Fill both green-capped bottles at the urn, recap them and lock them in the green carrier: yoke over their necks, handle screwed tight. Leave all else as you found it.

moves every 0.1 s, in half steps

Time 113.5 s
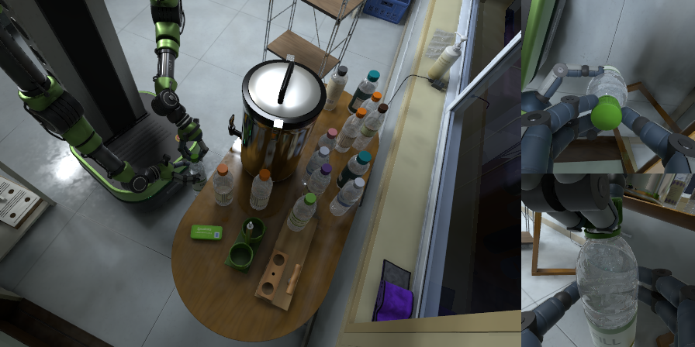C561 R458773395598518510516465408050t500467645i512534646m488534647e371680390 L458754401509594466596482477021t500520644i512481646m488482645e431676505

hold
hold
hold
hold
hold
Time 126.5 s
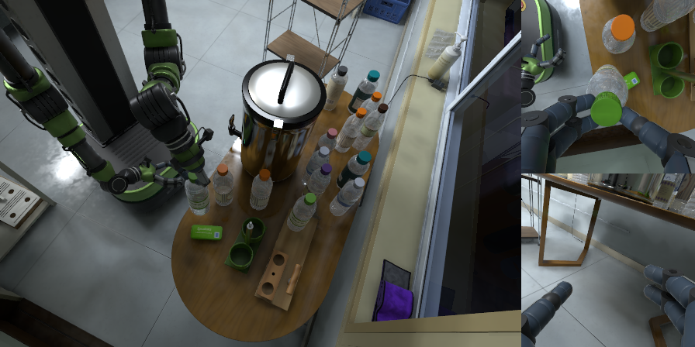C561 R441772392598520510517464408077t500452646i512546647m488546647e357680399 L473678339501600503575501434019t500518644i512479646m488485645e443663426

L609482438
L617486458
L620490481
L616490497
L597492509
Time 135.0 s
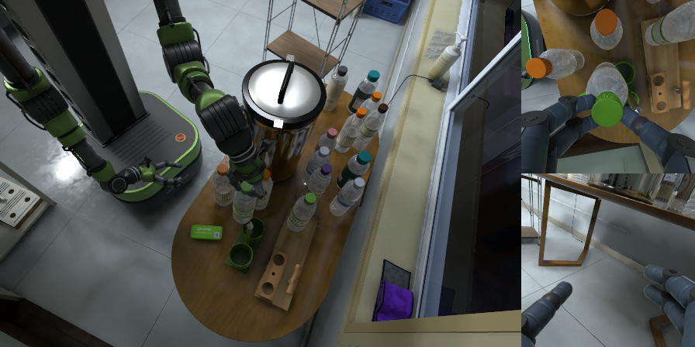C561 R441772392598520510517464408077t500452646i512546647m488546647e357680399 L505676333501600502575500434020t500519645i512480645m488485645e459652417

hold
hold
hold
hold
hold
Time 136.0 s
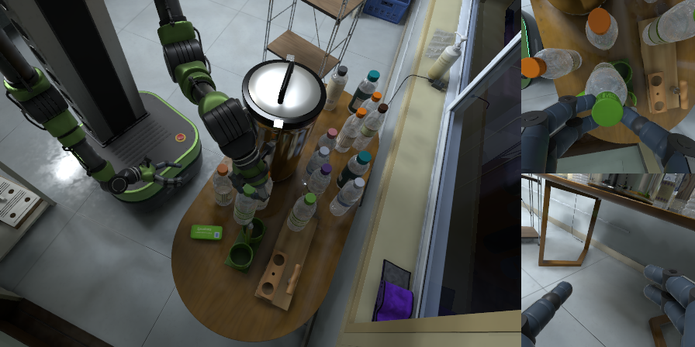C561 R441772392598520510517464408077t500452646i512546647m488546647e357680399 L507676331501600502575500434020t500519645i512480645m488485645e460650416

L543500458499500498500
L535508467
L522518480
L509530493
L503538500
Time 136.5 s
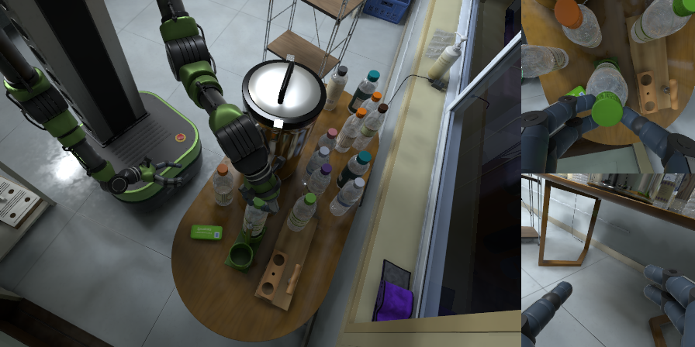C561 R441772392598520510517464408077t500452646i512546647m488546647e357680399 L513681324502600502575500434020t500519644i512480645m488485645e464644412

L500552503
L500558503
L500556503
L500544503t500482493i500520491m500508497
L498522501t500494498i500507498m500503499
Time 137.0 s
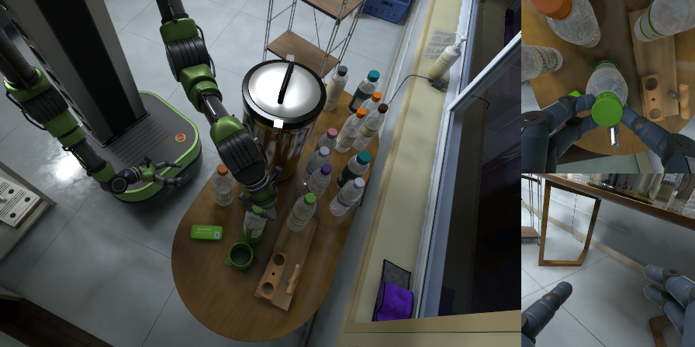C561 R441772392598520510517464408077t500452646i512546647m488546647e357680399 L514693325502600502575500434020t500519644i512479645m488485646e463646413

Lt500501500i500499500m500499500
L498496501t500502500i500498500m500498500
Lt500503500i500497500m500497500
Lt500504500i500497500m500496500
Lt500507500i500493500m500490500
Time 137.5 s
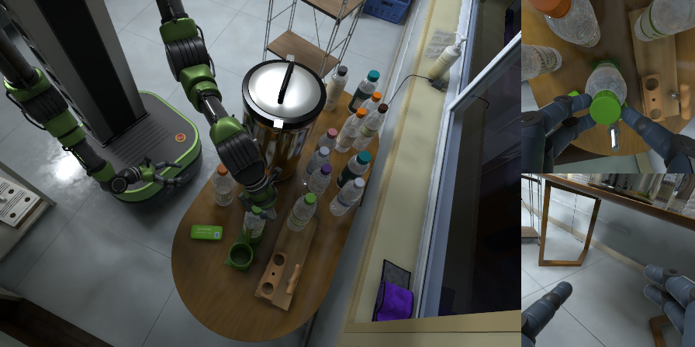C561 R441772392598520510517464408077t500452646i512546647m488546647e357680399 L513693325502600501575499434029t500524645i512474646m488481646e463646414

Li500493501
Lt500504501i500494501
Li500500501
Li500503500
Lm500499501
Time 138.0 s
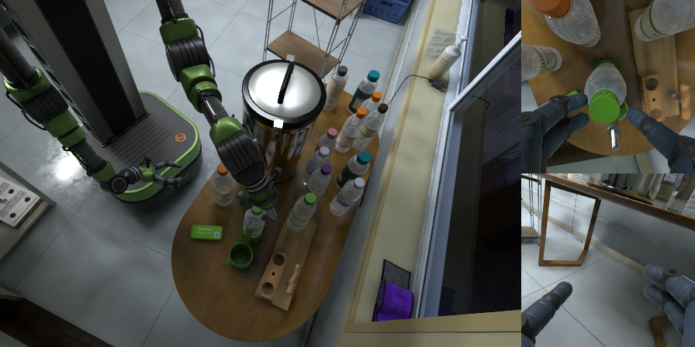C561 R441772392598520510517464408077t500452646i512546647m488546647e357680399 L513693325502600501575499434040t500529646i512471647m488473646e463646414

hold
hold
hold
hold
hold
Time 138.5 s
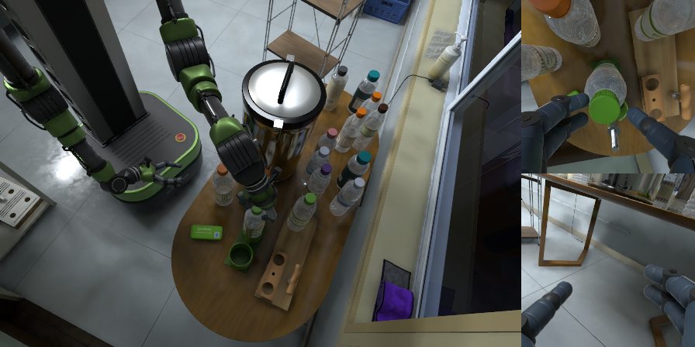C561 R441772392598520510517464408077t500452646i512546647m488546647e357680399 L513693325502600501575500434040t500529646i512472646m488472647e463646414

L500494503
L501476502
L505454503498498501500t500501500i500499500m500499500
L530442509498492501500
L559442517498486501500
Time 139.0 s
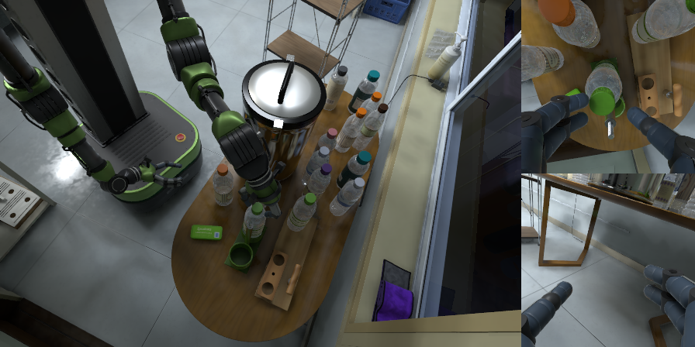C561 R441772392598520510516464408077t500452646i512546647m488546647e357680399 L516686325502600501576499436041t500529646i512471646m488471647e464645413

L588452524500478500500t500501500
L605462529498474501500
L612468531498472501500
L613470533498472501500
L613472533500472500500
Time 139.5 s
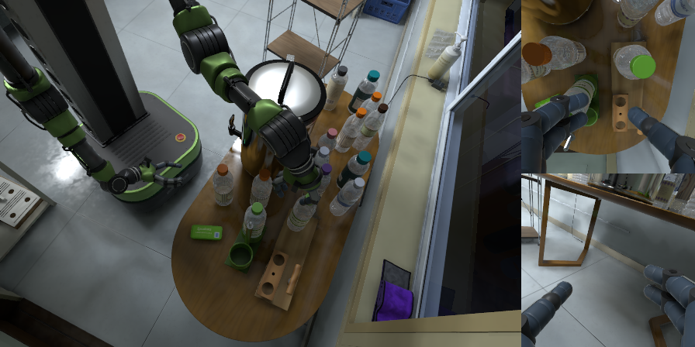C561 R441772392598520510517464408077t500452646i512546647m488546647e357680399 L539678331500600500587500451042t500530646i512471646m488471647e475635411

L606480530500474500500
L579502522499480498500
L545522515
L517524509
hold
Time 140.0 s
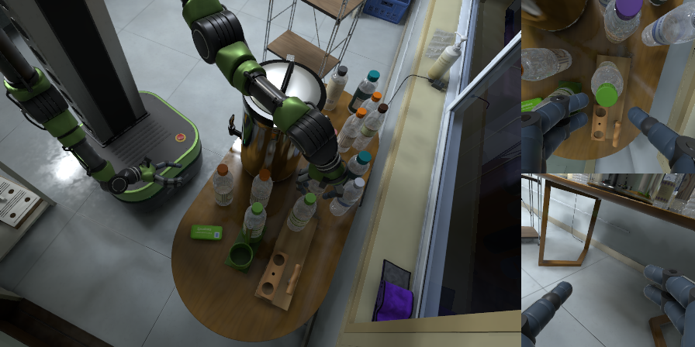C561 R441772392598520510517464408077t500452646i512546647m488546647e357680399 L552680334500600500592500461042t500530646i512471646m488471647e484625410

L500502503500500500500
L498500501
hold
hold
hold
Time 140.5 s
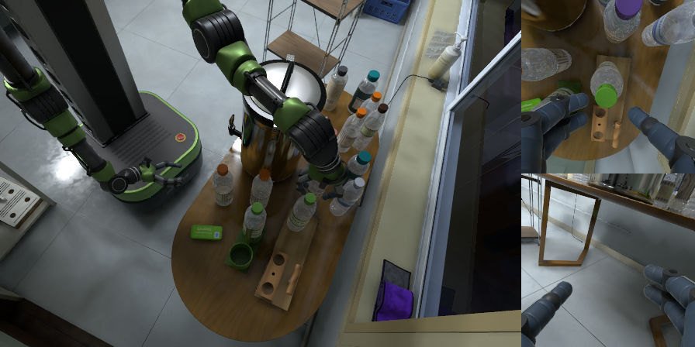C561 R441772392598520510517464408077t500452646i512546647m488546647e357680399 L552681334500600500592500461042t500530646i512471646m488471647e484624410

L497512502m500501500
L497528502
L497544502
L498546501
L498542501
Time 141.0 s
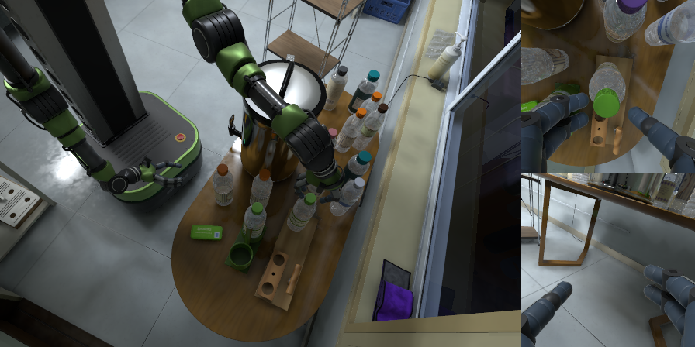C561 R441772392598520510517464408077t500452646i512546647m488546647e357680399 L552687334500600501592500461042t500530646i512471646m488472647e484624410

L498534501
L497522502
hold
hold
Lt500495500i500504500m500505500
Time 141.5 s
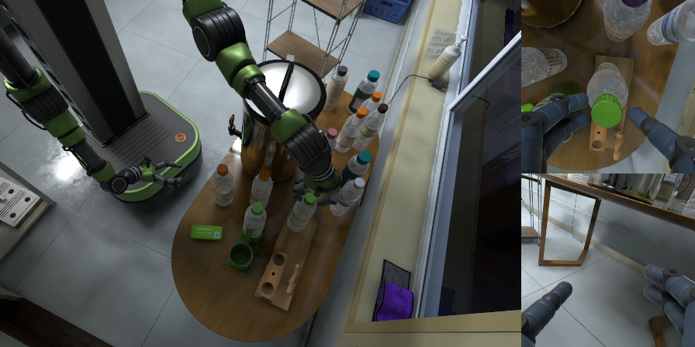C561 R441772392598520510517464408077t500452646i512546647m488546647e357680399 L552692334500600500592500461041t500530646i512471646m488472647e484622409

Lt500488500i500512500m500513500
Lt500487500
Lt500494500i500510500m500506500
Lt500498499i500501500m500502499
Lt500488495i500508497m500509496
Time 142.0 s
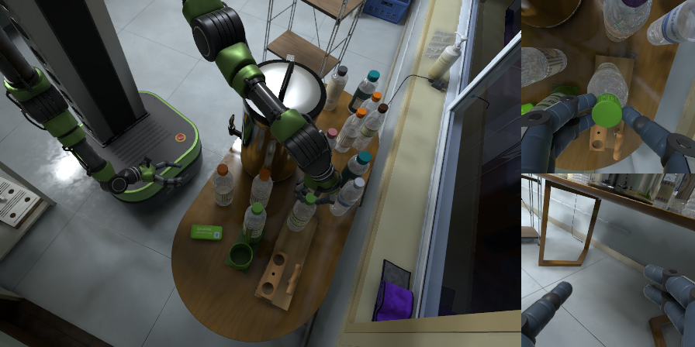C561 R441772392598520510517464408077t500452646i512546647m488546647e357680399 L552692334500600500592500461025t500522646i512479647m488481647e484622409

Lt500478490i500514494m500516493
L500498503t500473486i500520491m500521491
Lt500473487i500521491m500521491
Li500522491m500522491
hold
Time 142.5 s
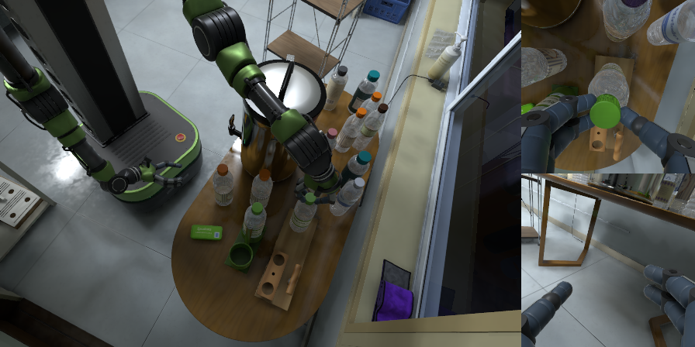C561 R441772392598520510517464408077t500452646i512546647m488546647e357680399 L552692334500600500592500461021t500518644i512480646m488482646e485622409

hold
L494474502496500498500
L487452503495500497500
L473440504488498492500
L457438504482498487500
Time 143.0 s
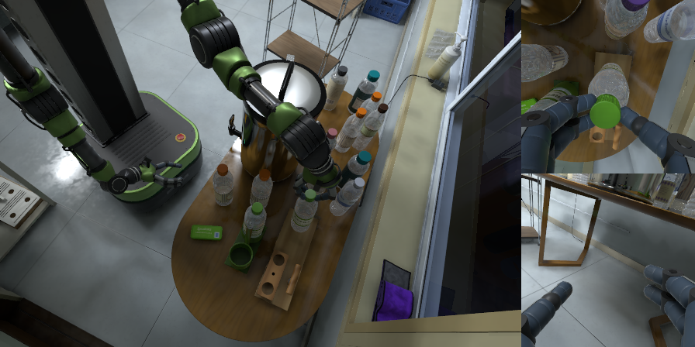C561 R441772392598520510517464408077t500452646i512546647m488546647e357680399 L550685334503600496592496462021t500518644i512480646m488482646e482631412

L445440505473498483500
L434430504468500479500
L427422502464500477500
L421414497462500474500
L420414492459498474500
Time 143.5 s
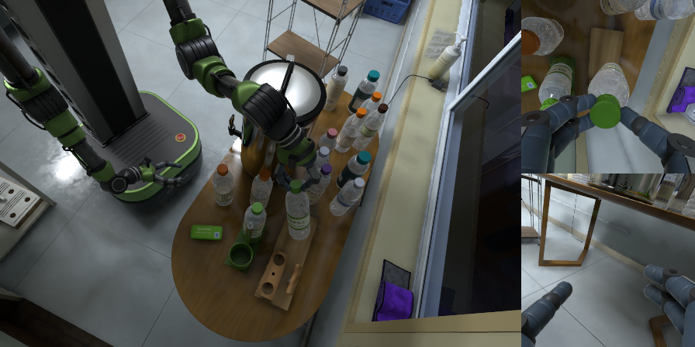C561 R441772392598520510517464408077t500452646i512546647m488546647e357680399 L535669334519594471590471467021t500518644i512480646m488482646e468652423

L418418491459498474500
L417424492460500476500
L414430495460500476500
L406434498461500477500
L393440504465502482500
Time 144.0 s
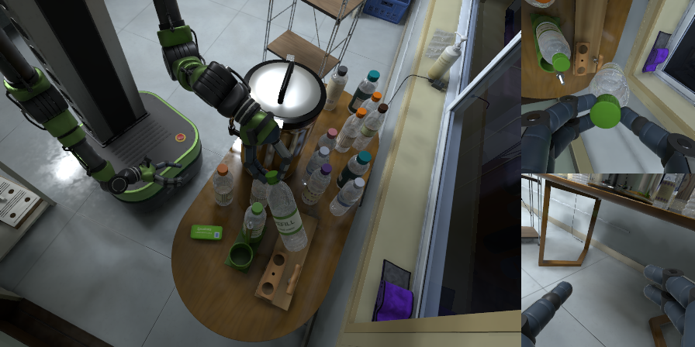C561 R441772392598520510517464408077t500452646i512546647m488546647e357680399 L517653332535576446583448480021t500518644i512480646m488482646e455664432

L381448511470502488500
L371462521478502495500
L368478534484502500500
L369496548488502502500t500475489
L374510560490502503500
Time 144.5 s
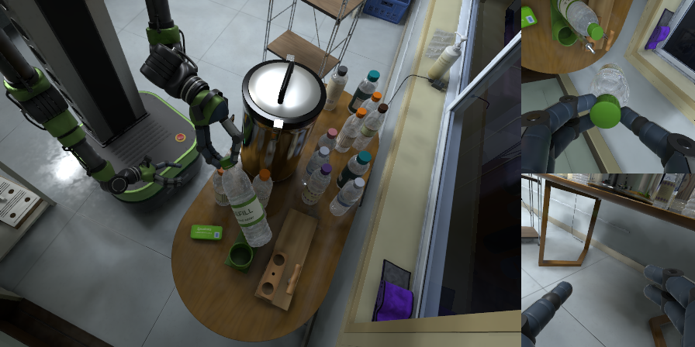C561 R441772392598520510517464408077t500452646i512546647m488546647e357680399 L490647338536566434581442487021t500518644i512480646m488482646e442672442

L380524570491502505500
L387532580491502505500
L395542586493502503500
L403548593493502503500
L412554598493502503500
